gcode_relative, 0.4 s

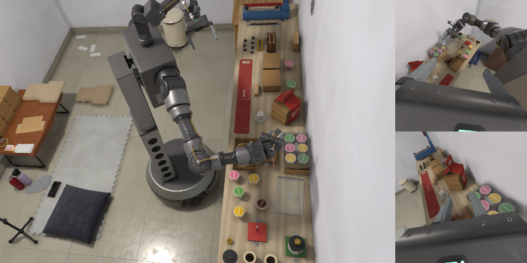R 453 -569 1084, 68 56 -48, 61 -79 -5, 42. L 310 -98 1378, -3 -87 -50, -99 10 -12, 110. Camera -107 -1326 2461, 13 57 -81, 91 -39 -13

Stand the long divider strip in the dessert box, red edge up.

T1 G91 G1 X-4.9 Y-19.0 Z-60.8 A-4.8 B3.5 C8.5 S32.8
